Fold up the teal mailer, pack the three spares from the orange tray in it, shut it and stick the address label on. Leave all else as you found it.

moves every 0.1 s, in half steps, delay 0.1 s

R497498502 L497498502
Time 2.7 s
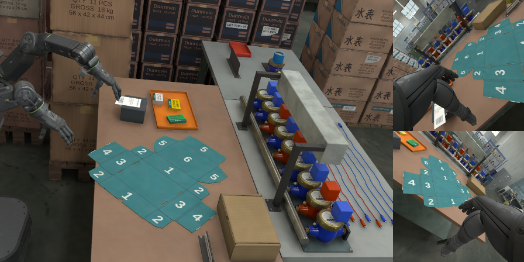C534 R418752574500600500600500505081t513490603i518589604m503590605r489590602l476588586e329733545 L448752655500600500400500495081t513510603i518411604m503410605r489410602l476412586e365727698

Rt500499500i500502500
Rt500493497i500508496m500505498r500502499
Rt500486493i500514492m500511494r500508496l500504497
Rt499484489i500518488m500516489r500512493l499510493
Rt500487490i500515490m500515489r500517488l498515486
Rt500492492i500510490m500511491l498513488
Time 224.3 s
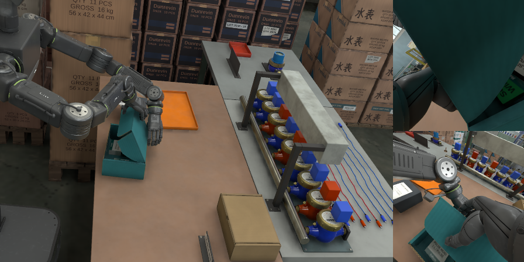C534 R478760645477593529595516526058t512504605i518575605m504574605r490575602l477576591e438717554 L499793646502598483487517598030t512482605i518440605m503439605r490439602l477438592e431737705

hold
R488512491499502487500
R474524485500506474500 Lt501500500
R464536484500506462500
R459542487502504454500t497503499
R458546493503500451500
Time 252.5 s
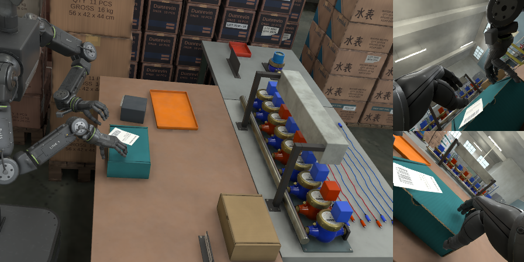C534 R466787607529596506593470521070t512498605i518581605m504581605r489581602l477580590e379773549 L447773643578553466452585521027t513480605i518441606m503441605r489441603l477439592e409747735

R506514517 L514552484e475542482
R506518513 L514556484e472546482
R502516508 L517552485e470542481
L518546487e472538482
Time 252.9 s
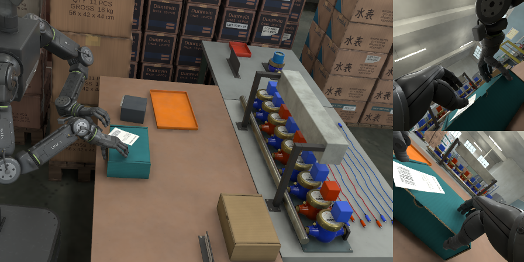C534 R467789610529596506593470521070t512498605i518581605m504581605r489581602l477580590e380774551 L450780641578553466452585521027t513480605i518441606m503441605r489441603l477439592e406752733

L521536489e483528484
R498502501 L523526491
Rm500499500 L524514493
L522506494
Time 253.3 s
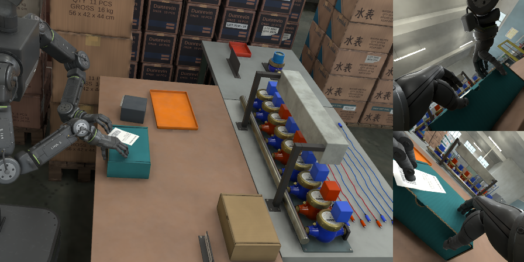C534 R467789610529595506593470521070t512498605i518581605m503582605r489581602l477580590e380775552 L453786639578553466452585521027t513480605i518441606m503441605r489441603l477439592e403757730

L515496498
Rm500499501 L509488499
L503482501
L500480500
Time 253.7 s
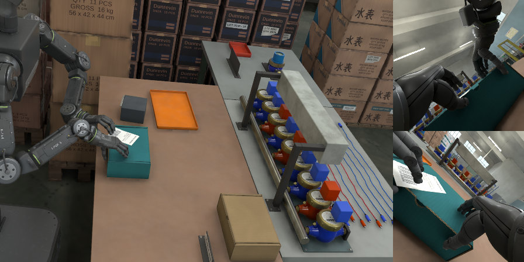C534 R467789610529595506593470521070t512498605i518581605m503581605r489581602l477580590e380775552 L455786638578553466452585521027t513480605i518441606m503441605r489441603l477439592e404757729

L501482502
Rm500498500 L504482502
L507486503
Rm501498500 L509488506
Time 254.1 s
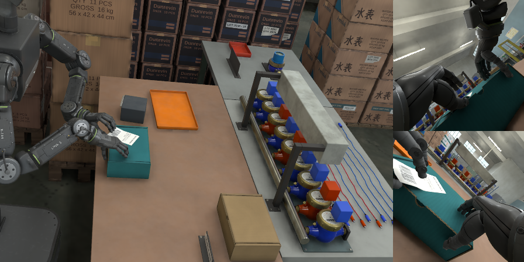C534 R467789610530595506593470521070t512498605i518581605m503581605r489581602l477580590e380775552 L456783638578553466452585521027t513480605i518441606m503441605r489441603l477439592e404757730

L510492508
L510494508
L507496507t499498499
Rm500497501
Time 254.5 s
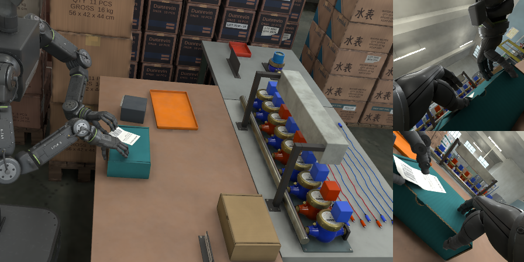C534 R467789610529595506593470521071t512498605i518581605m504582605r489581602l477580590e380775552 L458782640578553466451585521028t513481605i518441606m503441605r489441603l477439592e404755731

hold
hold
hold
Rm500496500 L501502502t500496500i500507499m500504500r500506500l500505500
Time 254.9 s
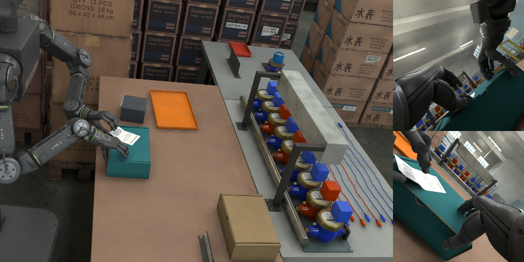C534 R467789610530595506593470521071t512498605i518581605m504582605r489581602l477580590e380775552 L458782640578553466452585521026t513480604i518441606m503441605r489441603l477439592e404755732

L501504502
Rm499496500 L502506503i500506499m500504500r500506500l500505500
L500508504t500497500i500504500m500504500r500506499l500505500
L501508506t500497500i500504500m500504500r500506500l500505500
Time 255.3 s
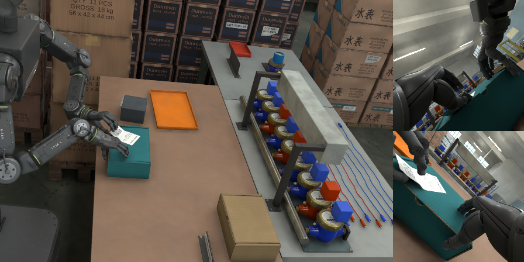C534 R467789610530595506593470521070t512498605i518581605m504581605r489581602l477580590e380775552 L458782640578553466452585521017t513476604i518448605m503445605r489447603l477444592e404755732

Rm500496500 L500508504t500497500i500504500m500504500r500506500l500505500
L500506504t500497500i500504500m500504500r500505500l500505500
Rm500495500 Lt500496500i500504500m500504500r500506500l500505500
Li500504500m500504500l500505500
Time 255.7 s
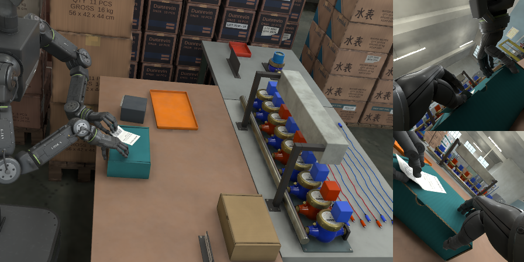C534 R467789610529595506593470521070t512498605i518581605m503581605r489581602l477580590e380775552 L459784641578553466452585521008t513472604i518453605m503450605r489454602l477451592e404755732

Lt500496500i500505500m500505500l500504500
Lt500496500m500505500l500503500
Lt500496500m500505500
Lt500496500i500501500
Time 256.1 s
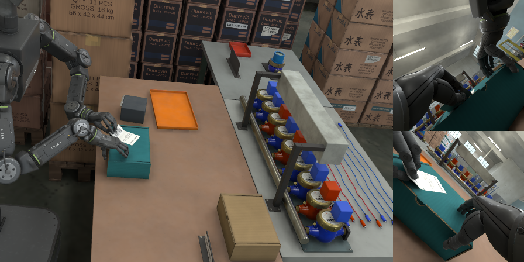C534 R467789610529595506593470521070t512498605i518581605m503581605r489581602l477580590e380775552 L459784641578553466452585521000t513469604i518457606m503456605r489458603l477456592e404755732

L499498498t500495498i500504498m500500499r500504499l500504500
L501494497t501488495i499508497m501501498
Rm500495501 L502490496t502483492i499511495m501503497r501504499
L503484498i499510496m500503499
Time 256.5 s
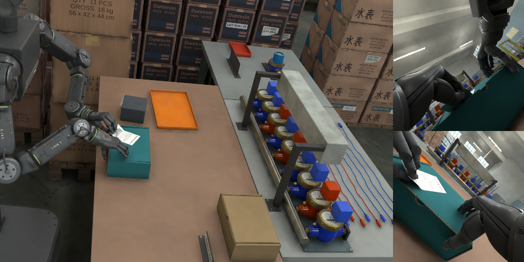C534 R467789610529595506593470521070t512498605i518581605m503581605r489581602l477580590e380775552 L459784641578553466452585521000t513467604i518458605m504458604r489459603l476459592e404755732

L503482498
L503482498l501501499
L502484496
L502488496i498510495
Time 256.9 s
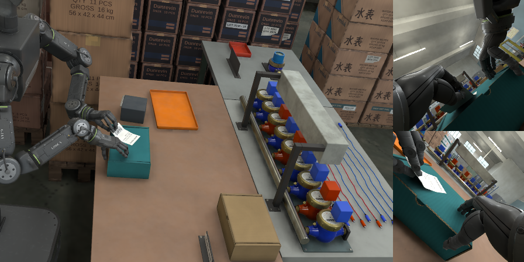C534 R467789610530595506593470521070t512498605i518581605m503581606r489581602l477580590e380775552 L460781641578553466452585521000t514467604i519458605m503459604r490460603l477460592e405754732

hold
L499496498
Lt501485494m501504498r500501499l500499500
hold
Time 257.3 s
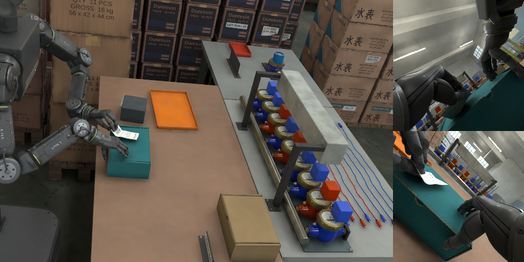C534 R467789610530595506593470521070t512498605i518581605m503581606r489581602l477580590e380775552 L460780641578553466452585521000t513466603i518458605m503458605r490462602l477460591e405754732

hold
R496474490499496503500t500505500i500494500m500494500r500495500l500495502 L503480501e508488502
R498446482498492504500t500510500i500489500m500489500r500489500l500489502 L506460499502498499500e514482503
R506430475496480505500t500511500i500488500m500489500r500489500l500488501 L512446493503496498500
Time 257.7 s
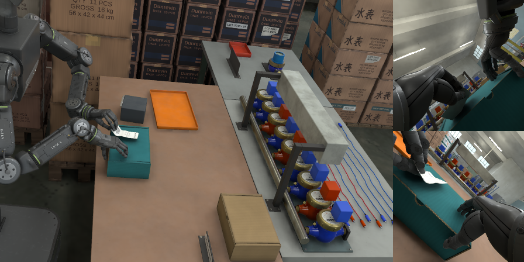C534 R467788609529596506593470522063t512501605i518577605m503577606r489578602l477577591e380775551 L460779641578553466452585521000t513466603i518458605m504458605r490462601l477459591e405754732

R515432472493466507500t500510500i500488500m500488500r500489500l500489500 L518446484506492499500
R527444472490450511500t500497500i500488500m500488500r500488500l500495500 L524454471511486498500
R539456471488438512500t500503500i500498500m500498500r500493500l500497500 L533462458516480495500e530520442
R545464474488432515500t501517498i500493499m500497499r500495500l500497500 L538470448519476493500e525534423
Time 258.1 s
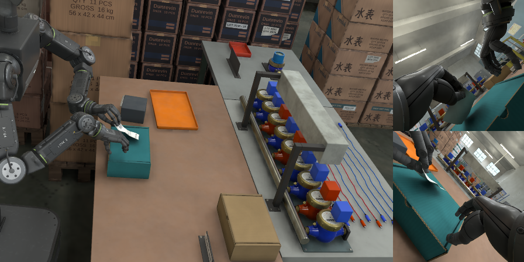C534 R469778606524597507588475540041t512508605i518562605m503562606r489563602l477564592e388768543 L464771638580553472451585522000t513466604i518458605m504458605r490462601l477459591e408752731

R549470477488430515500t500504500i500497500m500497500l500497500 L540474443522474494500e519544409
R551474483488428515500t500503500m500496500r500498500 L541476442522472494500t501486495m500505497e512546401
R551480487487428513500t500504500i500499500m500499500 L538478444520472495500e507544401
R551484495487428513500t501518496i500493498m500497498l500499500 L527484460516480495500e503530425
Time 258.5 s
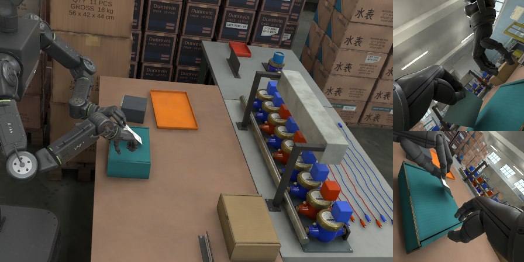C534 R477774602513599507569486571030t513516605i518559605m504559606r489559602l477561592e400756536 L471767630584553489451584525000t513466604i518458605m504458605r490462601l477459591e412757718

R551488499488426512500t500502500i500499500m500499500e591444526
R550488502490426514500e595434533
R547488504488430512500i500504501m500501501e593428537
R534490502491450508500t500497500i500502500e569444532
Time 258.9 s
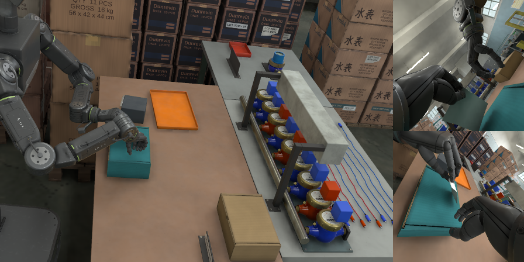C534 R485773601503600503537496593024t513521604i518557605m504558605r489559602l477561592e414747539 L473766626586552498450583526000t513466604i518458605m504458604r490462601l477459591e412761709

L498498501
R506494501498488501500
hold
R498498501
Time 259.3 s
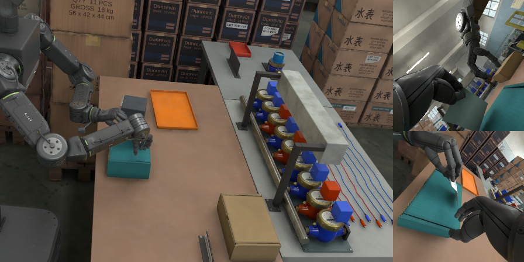C534 R488772601500600500520500598026t513520604i518559605m504559605r489559602l477561592e422740542 L473766626586552498451583526000t513466604i518458605m504458604r490462601l477459591e412761709

hold
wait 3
R497498502 L497498502
L498498504
R498498504 Lt501486494i499510496m500506496
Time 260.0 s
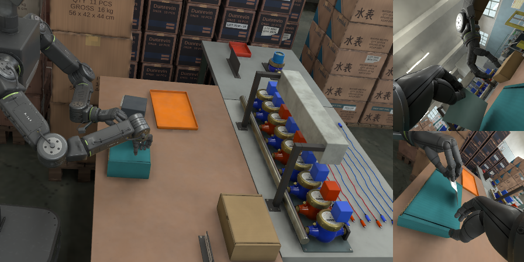C534 R488772601500600500520500598026t513520604i518559605m504559605r489559602l477561592e422740542 L473766626586552498451583526000t513466604i518458605m504458604r490462601l477459591e412761709

hold
hold
R497498502
hold
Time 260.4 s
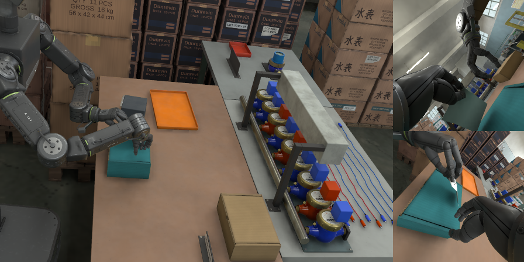C534 R488772602500600500520500598026t513520604i518559605m504559605r489559602l477561592e422740542 L473766626586552498451583526000t513466604i520458605m503458604r490462601l477459591e412761709

hold
L493516500e483514496
R498498508 L488534500e468528494
R495498545e517486513 L483550499e453540492
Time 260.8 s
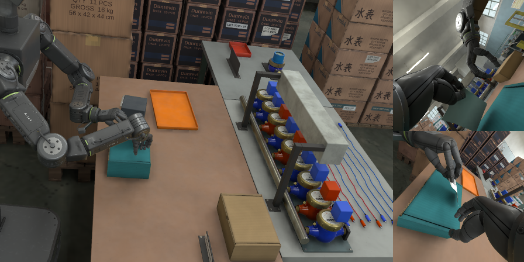C534 R488772602500600500520500598026t513520604i518559605m504559605r489559602l477561592e422740542 L473767626586552498451583526000t513466604i520458605m503458604r490462601l477459591e412762709

R492498590e533476527 L481556500500502500500e447542490
R488502622e543480546 L481554500e446542489
R488510637e543494563 L481552500i497511495e448538488
R488530632500502500500 L484550501e458530489
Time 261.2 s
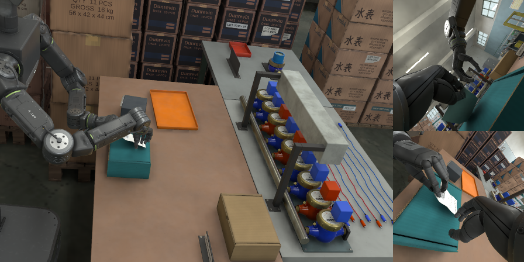C534 R487773614500600500520500598026t513520604i518559605m504559605r489559602l477561592e426738545 L471775626586552497451583526000t513466604i520459605m503458604r490462601l477459591e404768708

R488544618 L486546499e471520492
R489540582 L489532502
R493524546 L493518500
R495510519 Lt502484493i494510495m502507496
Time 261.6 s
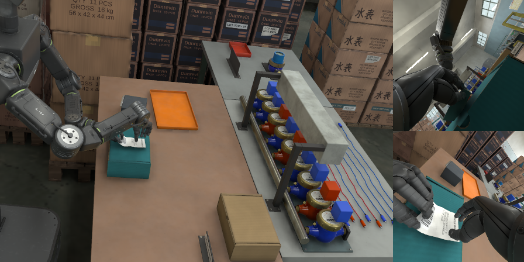C534 R486778631500600500521500598026t513520604i518559605m504559605r489559602l477561592e431740556 L469782626586552497451583526000t514467604i522461605m503458604r490462601l477459591e399772706

hold
hold
Lm499505497
R498502501
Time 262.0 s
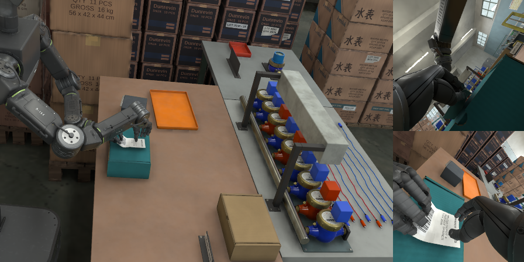C534 R486779632500600500521500598026t513520604i518559605m504559605r489559602l477561592e431741557 L469782626585552497451583527000t514468604i522461604m505458604r490462601l477459591e398772706

R497516499
R498532497
R498544497 Lm500506496
R498546497
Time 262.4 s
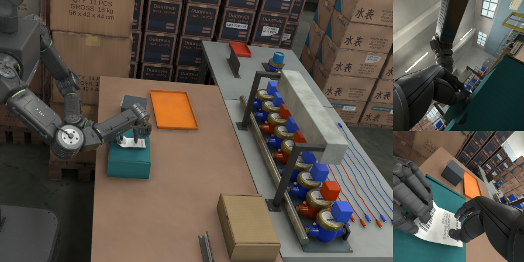C534 R486782632500600500521500598026t513520604i518559605m504559605r489559602l477561592e431741558 L469782626585552497451583527000t514468604i522461604m504458604r490462601l477459591e398772706

R497534499
Lt503483493
hold
Rt500502500i500499500m500499500
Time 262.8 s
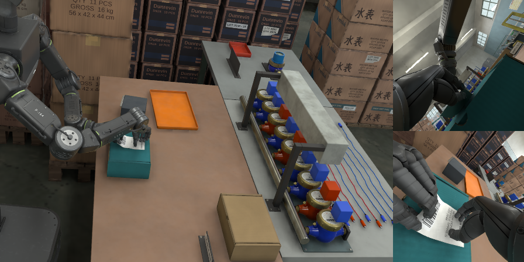C534 R486785632500600500521500598027t513520604i518559605m503558605r489559602l477561592e430743558 L469782626586552497451583527000t514468604i522461604m503458603r490462601l477459591e398772706

Rt500507499i500497500m500499500
Rt501508499i500496500m500499500
Rt501505499i500498500
Rt501501500i500500501m500501500 Lm501505497r501502499
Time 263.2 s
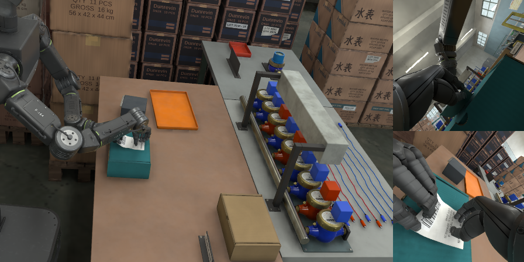C534 R486786632500600501521499598017t513526603i518555604m504555604r489559602l477561592e430743558 L469782626586552497451583527000t514468604i522461604m503459603r490462601l477459591e398772706

Rt500497501i500501501m500502501 Lt502487496i495509496m501504499
Rt500496501i500502501 L500498500t500496499i498502499m500501500r500501500
Rt500496501m500502501 L503498501t500501500i500499500m499500500r500499500
Rt500495501i500503501 L503496501m500498499r499498500l500498500
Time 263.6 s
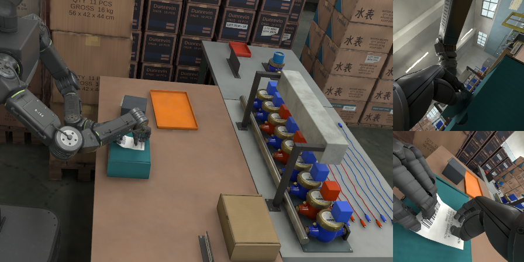C534 R486786633500600501521498598016t513527603i517555604m503556604r489559602l477561592e430744558 L469782626586552497451583527000t514469604i522460605m504458604r490462602l477459591e398772706

L503494501t500502499i501499500m500498499r500497500l500497500
Rm500502501 L500494500t500502500i501498501m500497500r500497500l500497500
Rt500495501 L500492500t499506500i500492500m499493501r500491500l499494500
Lt499513500i499485500m500487502r500488500l499487501
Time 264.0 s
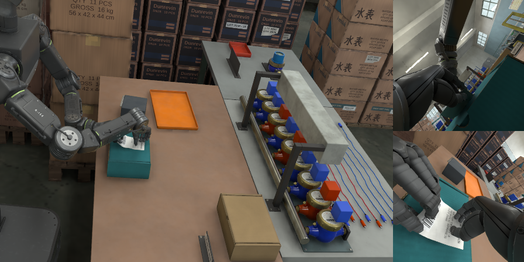C534 R486786633500600501521499598017t513526603i517555605m503556604r489559602l477561592e430744558 L469781626586552497451583526002t514471604i523458606m503455603r490458601l478456591e399772706

L500492500t498519500i498482500m500485502r500486501l499482501
Ri500502501m500500501r500492500l500492500 L500494500t498518499i497486500
L498494501t498514499m500494500r500490500l500492500
Ri500503501m500503501r500502500l500502500 Lt498509499i497498500
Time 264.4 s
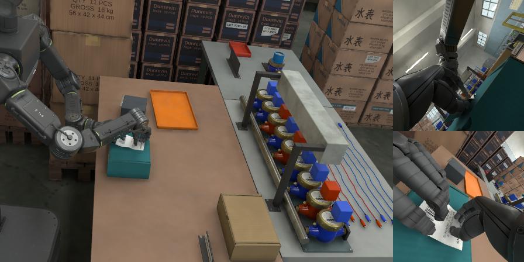C534 R486786632500600501521499598018t514525603i517555605m504555604r489555603l477557592e430744558 L469780626586552497451583526036t513488604i520440605m503440605r490443602l476438592e399772706

Lt499501500m500499500r500496500
L500498500t500493501
Lt501491501
Lt501492501
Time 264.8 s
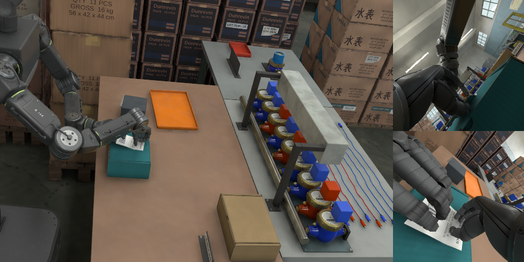C534 R486786632500600501521499598019t514525603i517555605m504556604r489559603l477560592e430744558 L469780626586552497451583527039t512489604i518439605m503438605r490438602l476437592e399772707

hold
hold
hold
L500500500
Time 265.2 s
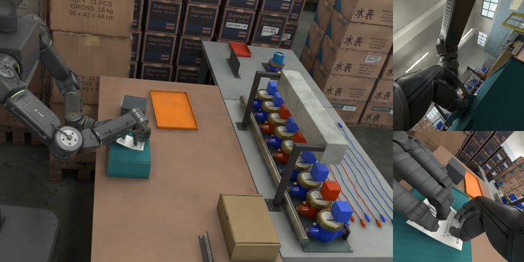C534 R486786632500600501521499598019t514525603i517555605m504556604r489559603l477561592e430744558 L469780626586552497451583527032t513483605i518439605m503438605r490438602l476437592e399772706

L502500499
hold
hold
L500500500
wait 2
L487500498
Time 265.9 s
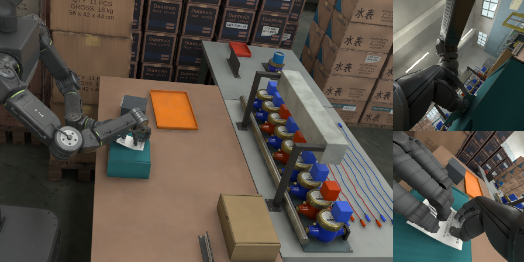C534 R486786632500600501521499598019t514525603i517555605m504556604r489559603l477561592e430744558 L469780626586552497451583527032t513483605i518439605m503438605r490438602l476437592e399772706

L473498498
L458498497
L450496498e466514502
L439494500e449522501
